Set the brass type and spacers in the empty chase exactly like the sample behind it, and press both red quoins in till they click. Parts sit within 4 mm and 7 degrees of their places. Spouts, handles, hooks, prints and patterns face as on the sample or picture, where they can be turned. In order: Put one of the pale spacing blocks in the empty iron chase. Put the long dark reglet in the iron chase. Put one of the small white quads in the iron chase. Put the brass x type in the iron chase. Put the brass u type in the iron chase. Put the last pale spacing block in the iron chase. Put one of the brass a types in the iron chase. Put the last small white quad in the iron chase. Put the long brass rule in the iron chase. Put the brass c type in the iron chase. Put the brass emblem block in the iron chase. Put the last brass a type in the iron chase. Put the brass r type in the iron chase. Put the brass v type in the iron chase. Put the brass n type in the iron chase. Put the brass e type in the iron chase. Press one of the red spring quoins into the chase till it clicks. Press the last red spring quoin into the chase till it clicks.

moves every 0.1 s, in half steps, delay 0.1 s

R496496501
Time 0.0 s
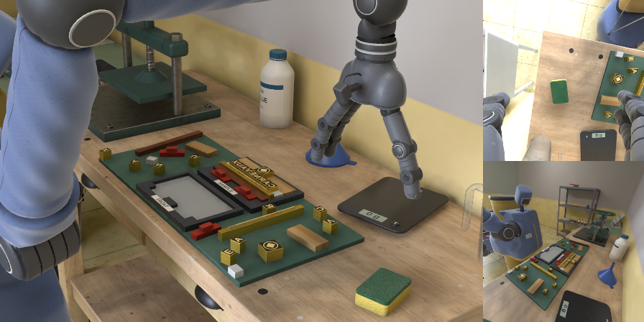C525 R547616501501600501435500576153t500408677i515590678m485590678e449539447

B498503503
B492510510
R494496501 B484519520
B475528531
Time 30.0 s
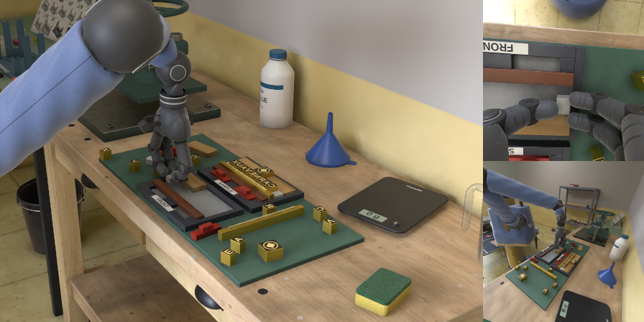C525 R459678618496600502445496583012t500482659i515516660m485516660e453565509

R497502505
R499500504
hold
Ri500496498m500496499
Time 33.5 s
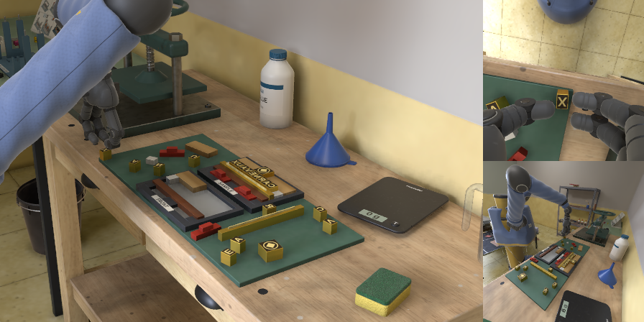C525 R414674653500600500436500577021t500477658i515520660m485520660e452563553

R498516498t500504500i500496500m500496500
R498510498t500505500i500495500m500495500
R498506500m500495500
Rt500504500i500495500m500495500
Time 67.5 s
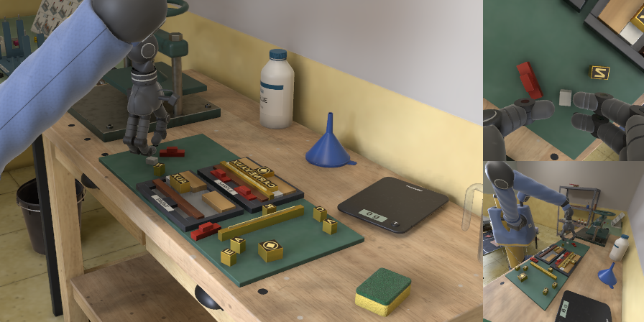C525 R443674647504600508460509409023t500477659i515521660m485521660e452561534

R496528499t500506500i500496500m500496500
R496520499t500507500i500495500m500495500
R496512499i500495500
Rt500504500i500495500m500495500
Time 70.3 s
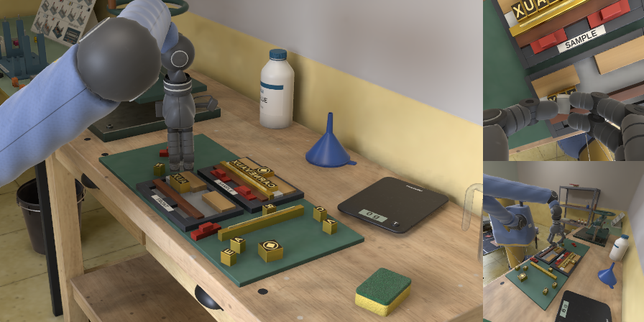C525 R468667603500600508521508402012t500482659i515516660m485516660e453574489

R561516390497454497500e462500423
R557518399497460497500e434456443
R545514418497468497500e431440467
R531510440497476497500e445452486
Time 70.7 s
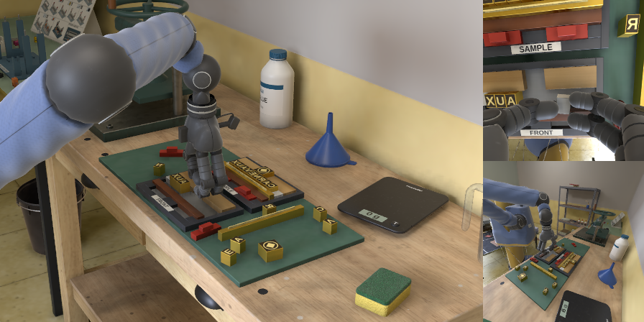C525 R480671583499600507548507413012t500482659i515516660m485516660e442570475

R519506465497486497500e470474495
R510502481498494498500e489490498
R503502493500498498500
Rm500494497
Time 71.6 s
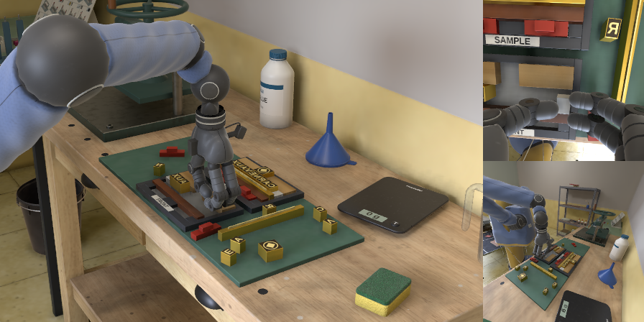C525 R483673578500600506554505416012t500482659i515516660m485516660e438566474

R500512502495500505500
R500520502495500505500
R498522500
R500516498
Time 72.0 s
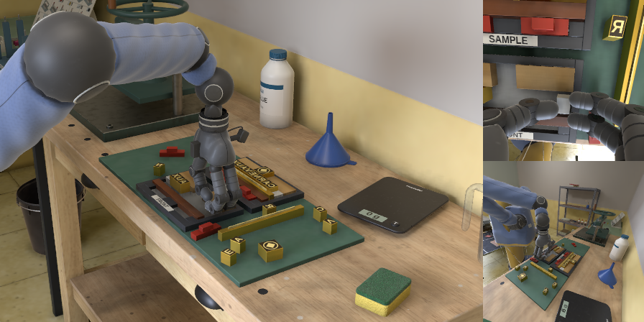C525 R484676578497600503554504416012t500482659i515516660m485516660e441566478

R502508498
R503502497
R503502497
R502502498
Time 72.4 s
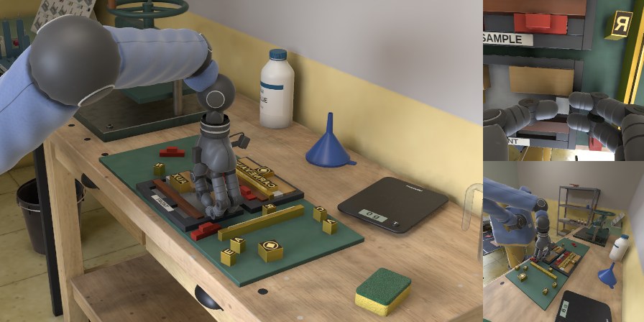C525 R484678578497600503554504416012t500481660i515516659m485516660e442567478

hold
hold
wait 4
Ri500497501m500496498
hold
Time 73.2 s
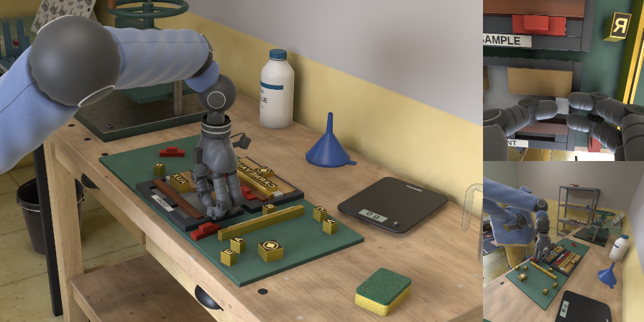C525 R485678578497600503554504416012t500481660i515515659m485515660e442567478

hold
hold
R498502498t500504497i500499500m500498499
Rt500501500m500499500
Rt500499500i500501500m500502500
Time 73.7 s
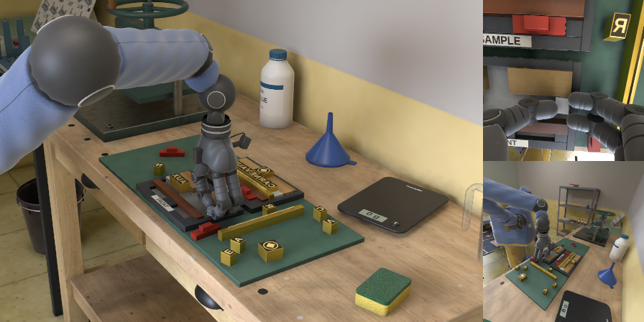C525 R485678578497600503554504416012t500481660i515515659m485515660e442567478

Rm500501500
R498496498t500498500i500503501m500503500
R498486498t500496500i500504501m500504500
R500472498t500495500i500507501m500504500
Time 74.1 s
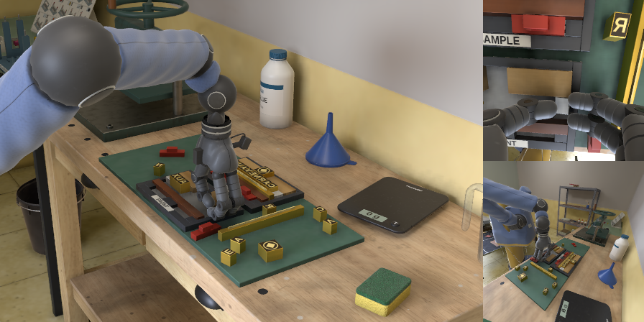C525 R485678578497600503554504416015t500479660i515516658m485517660e441567478

R507460496t500499500i500502501m500502500
R534460486495500497500t500501499
R558468476492498494500t500502499i500499501
R577484470490498492500
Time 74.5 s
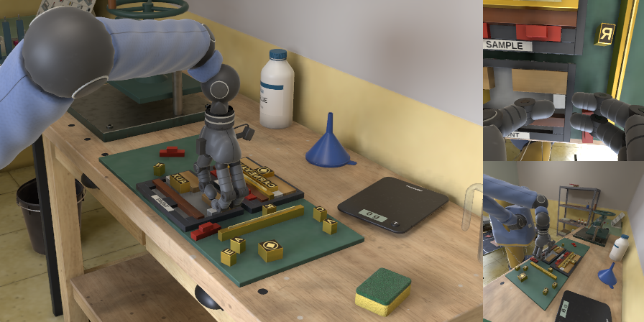C525 R490671576498600501554502416020t500477659i515519660m485520660e438562481

R583494467490500490500
R573504469490500492500t500501500
R554504475492500492500
R531504485
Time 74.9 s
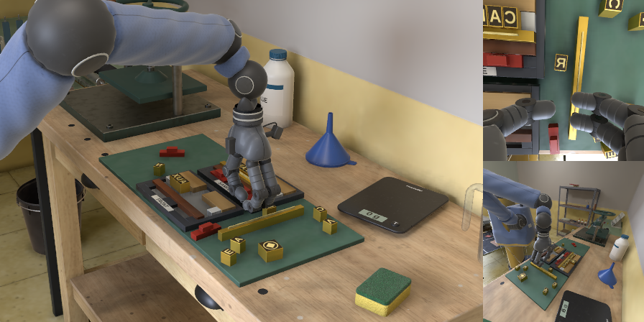C525 R506671570503600495555494416019t500478659i515519660m485520660e439559488

R513500493497500497500
R502500498
R498502498
hold
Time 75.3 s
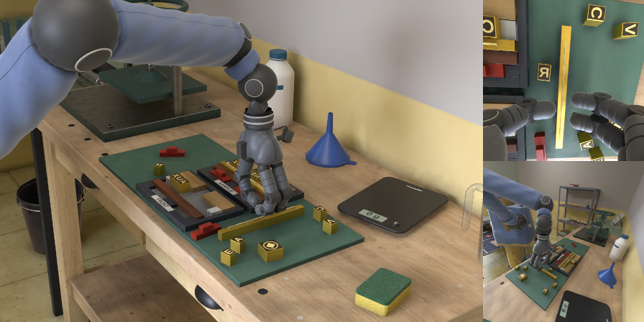C525 R509672568504600493554492416019t500479659i515519660m485520660e440559489

hold
R498496500
hold
R498498498
R495506497
R493514495
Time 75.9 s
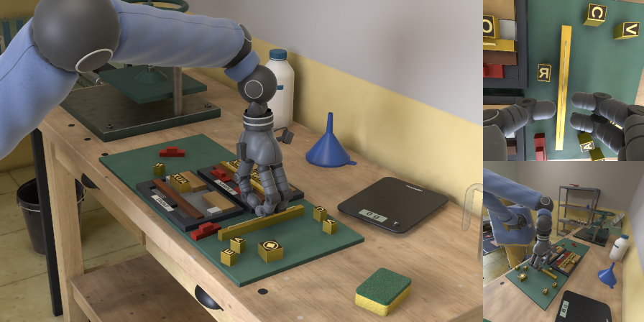C525 R509673568505600493554491416019t500479659i515519660m485520660e440559489

R493520497
R495522497
R495522497
R496518499t500504500i500496500m500496500
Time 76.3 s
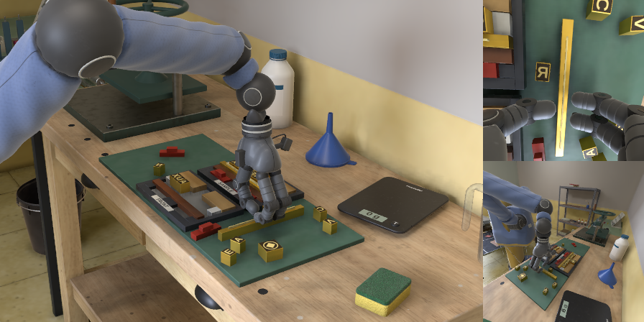C525 R508678568505600493554491416019t500479659i515519660m485520660e442561488

R498512498t500505500i500495500
R498506498t500505500i500495500m500496500
Rt500501500i500499500m500495500
Rt500499499m500500501
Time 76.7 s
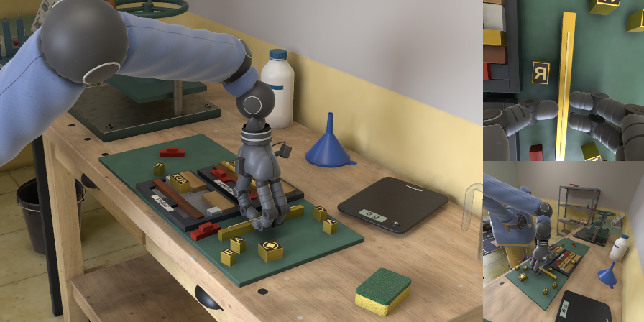C525 R508680568505600493554491416011t500483659i515516660m485516660e443562488

Rt500504497i500495498m500497498
Rt500510494i500491495m500493495
R498498500t500513492i500489494m500490494
Rt500512493i500490495
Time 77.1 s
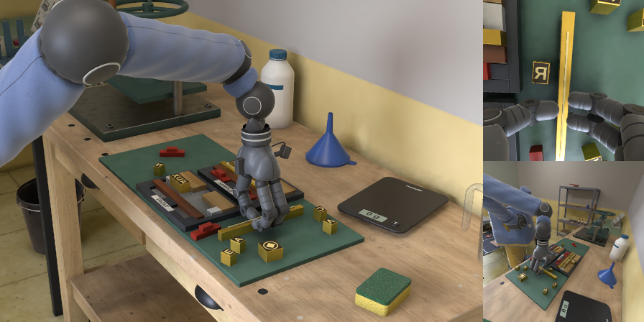C525 R508681568505600493554491416009t500483657i515514659m485515659e443563488

Rt500512494
R496490501
R496482501i500489495
R498460498t500512493
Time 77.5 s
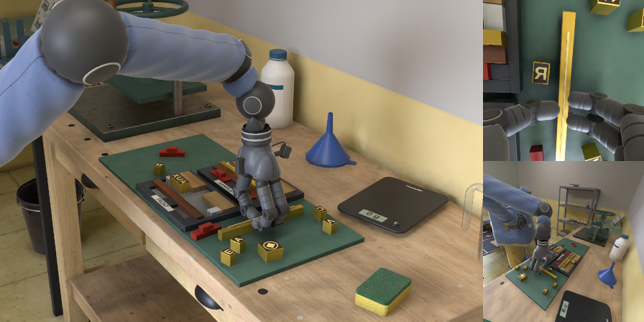C525 R508680568504600493554492416009t500484658i515514660m485515659e442562488

R498442498500502498500
R492438502500506498500
R485448507500512500500
R470464519502530500500
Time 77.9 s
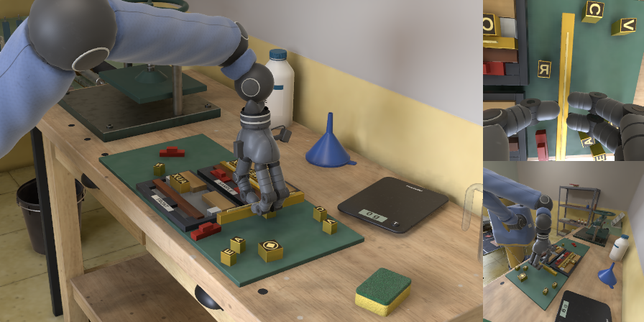C525 R507669568505600493550491414009t500484658i515514660m485515659e438557489

R453474529504548499500
R442480536502560502500
R437480539502566502500e502498510
R434486542502568502500e493488516
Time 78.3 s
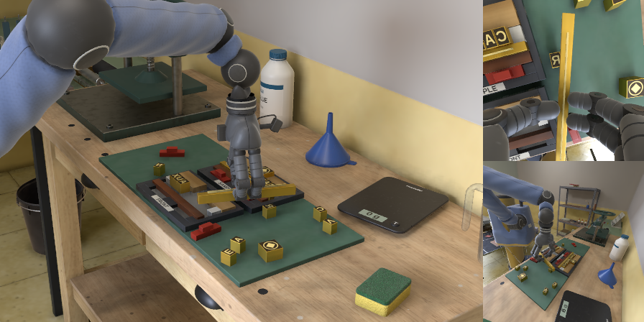C525 R497666575502600493513493401009t500484658i515514660m485515659e438557489

R432488542502568502500e500496510
R433494540502568502500e515512505
R435500539502568502500e525522501
R435506539500568502500
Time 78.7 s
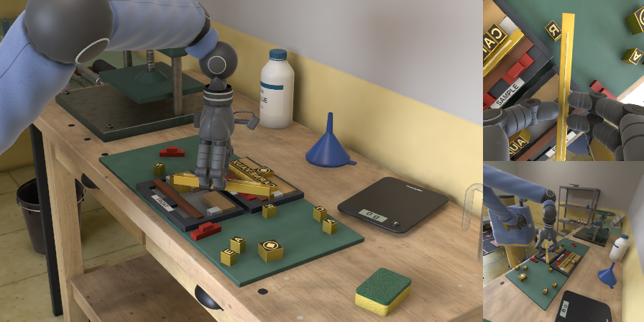C525 R483665584498600494465494407009t500484658i515514660m485515659e438557490

R436508541500568502500
R437512539498566502500e510502516
R442512536498560502500e502492520
R451508528498548502500e507500513
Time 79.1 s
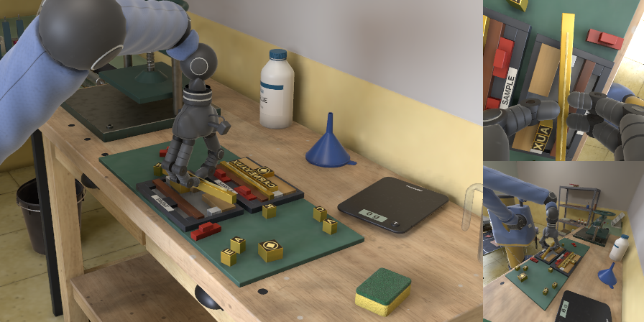C525 R471668592495600495427493432009t500484658i515514660m485515659e441558494

R466506520500534502500e515514503
R480504511500520502500e515514501
R489500507500510502500e510510500
Re508506498
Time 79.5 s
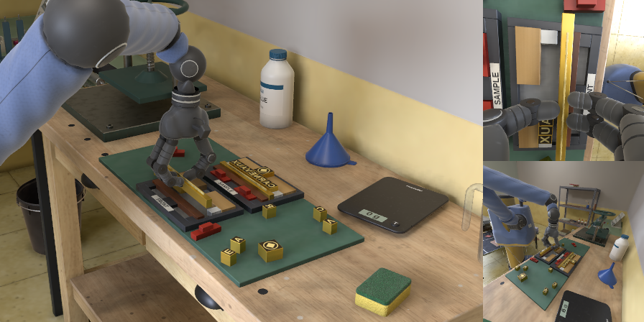C525 R466670595493600496416492446009t500484658i515514660m485515659e442559495

R498498498
R498498498
hold
hold
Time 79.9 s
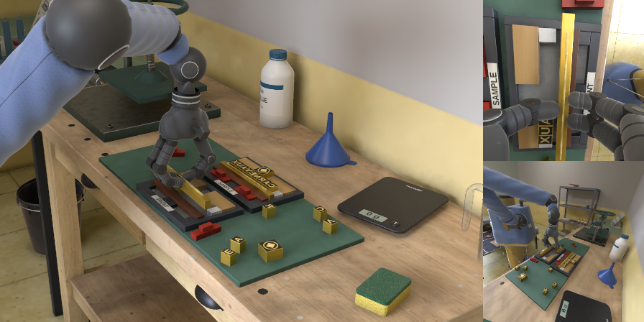C525 R466671595493600496416491446009t500484658i515514660m485515659e443560494

hold
R498500500499500496500
R500506502
R500508502499500496500
R498508500
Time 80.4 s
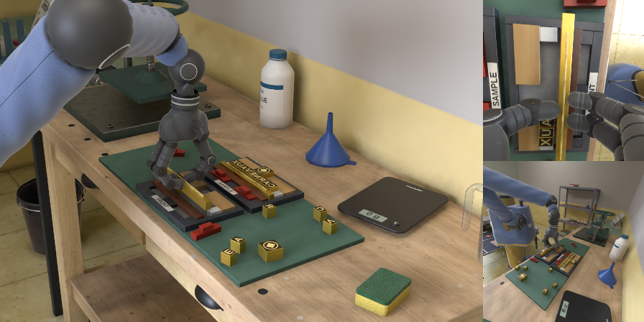C525 R466673596494600495416493446009t500484658i515514660m485515659e444560495

R498506500
R500504502500500498500
R500502502497500497500
R498504500495500495500
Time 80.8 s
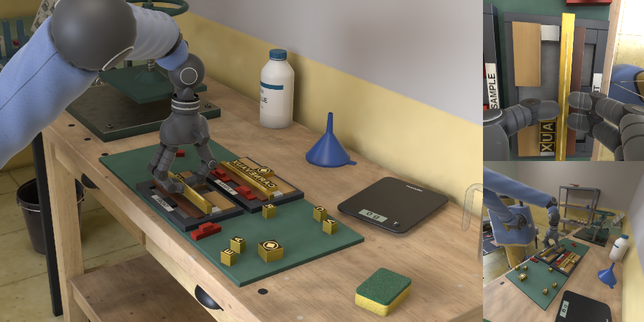C525 R467675596496600495416493447009t500484658i515514660m485515659e444560497

R496508501493500497500
R496510501494500499500
R495506505
R492498510
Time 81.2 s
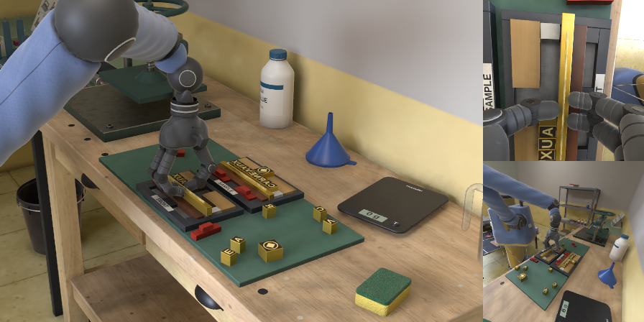C525 R467678597497599490416492447009t500484658i515514660m485515659e445559502

R492494508503500503500
R496496501506500507500
R497498495506500507500
R494498493
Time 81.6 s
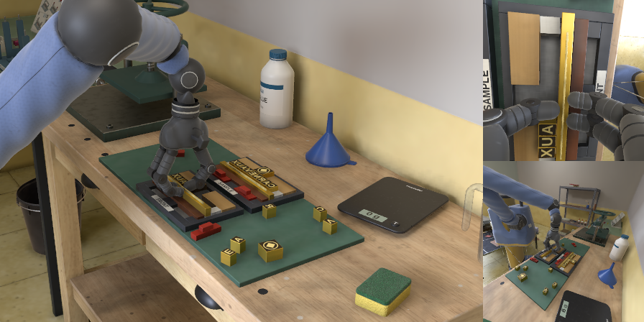C525 R466678597493600493416490447009t500484658i515514660m485515659e446561499

R495494495500500502500
hold
hold
Rt500512493i500488493m500491496
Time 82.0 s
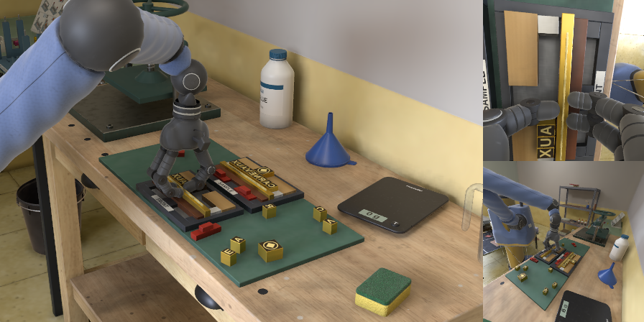C525 R466678597492599494416490447009t500484658i515514660m485515659e446562499

R496498499t500509495i500491495m500493497
Rt500503498i500497498m500498499
R498498498t500499500i500501500m500501500
Rt500498500i500502500m500502500
R498498498t500497500i500504500m500504500
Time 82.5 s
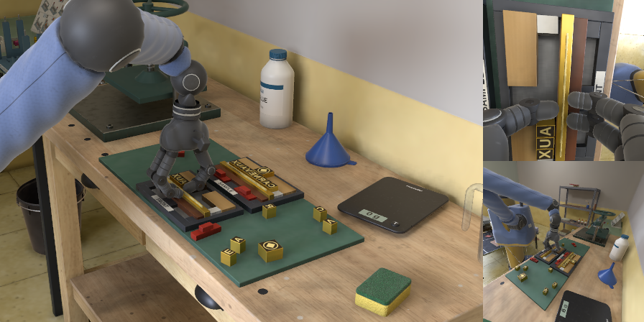C525 R466678597492599493416490447011t500482658i515515660m485516659e447562499

Rt500497500
R498498498m500502500
R498490498i500502500
R498482498
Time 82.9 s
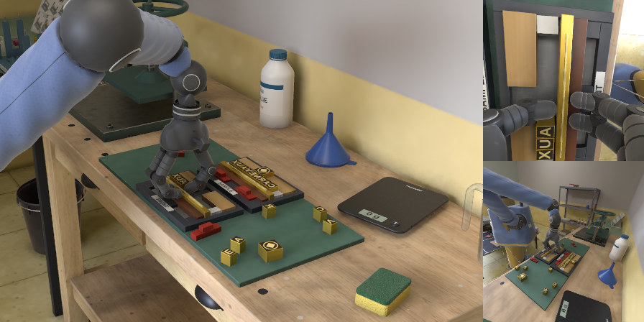C525 R466678597492599493416490447017t500479658i515518660m485519659e446562499

R503472497
R515466494502500500500t500499500i500502500m500502500
R548464487502502498500m500502501
R585468477502502498500
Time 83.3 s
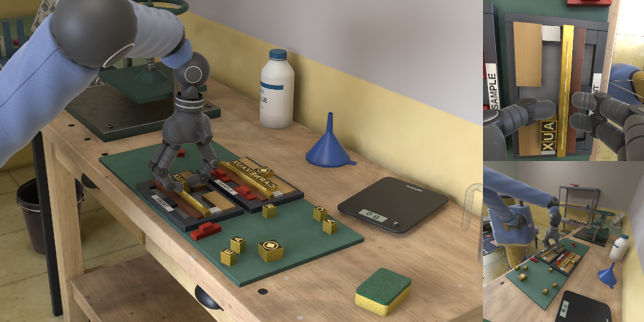C525 R470672595493600494416491447019t500479658i515520660m485520659e444559497

R614474470503500495500
R630478466503500495500
R635482463503500493500
R637488463503502493500
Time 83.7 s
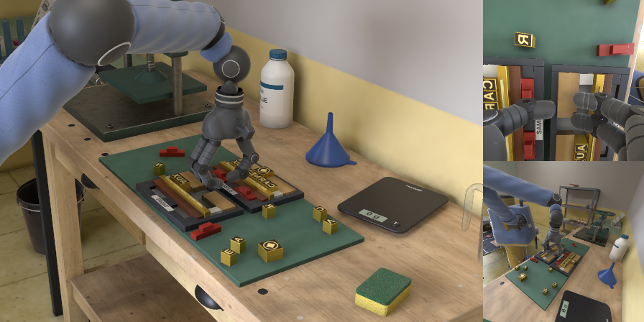C525 R496668589494600497416493447020t500478658i515521660m485520660e444559499

R637498463502502491500
R635508463502500491500
R627514465
R616516467503500493500
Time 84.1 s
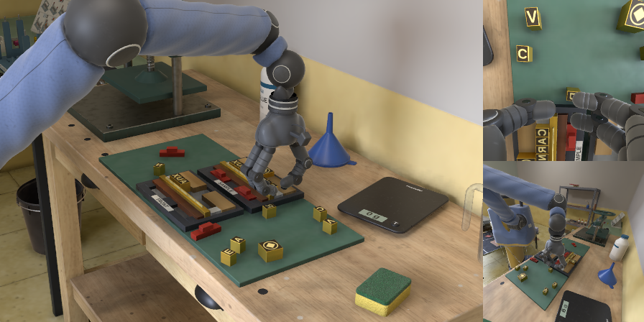C525 R524669582497600499415497447020t500478658i515521660m485520660e449562505

R593516475
R567512481501502494500
R539506489
R517502494501500496500
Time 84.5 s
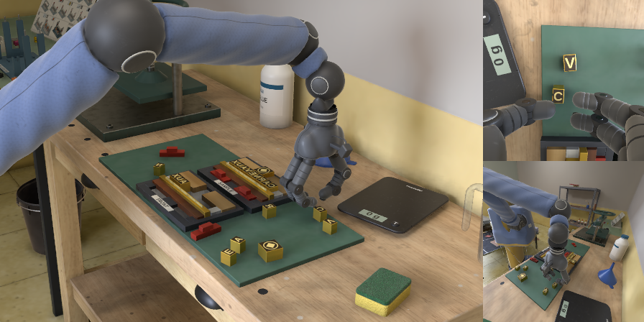C525 R540672578499600500415499448020t500478658i515521660m485520660e453565510

R503500497
R500500498
hold
hold
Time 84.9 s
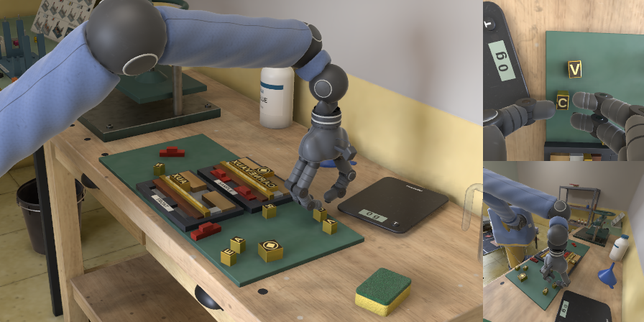C525 R541673578500600500415500448020t500478658i515521660m485520660e453566509

hold
R494504501
R494512501
R494518501
R496516501t500505500i500496500m500496500
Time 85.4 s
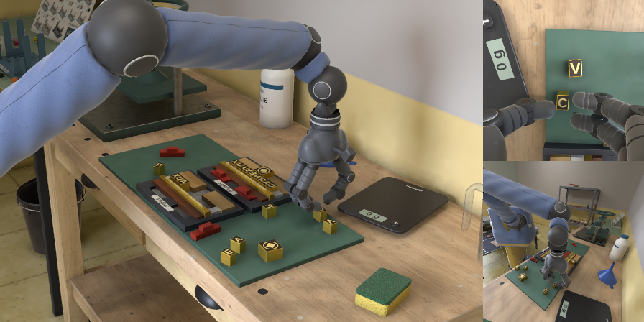C525 R541675578500600500415500448020t500478658i515521660m485520660e454567508

R496512501i500495500m500495500
R496506501t500505500m500495500
Rt500498500i500495500m500495500
Rt500499500i500499500m500499500
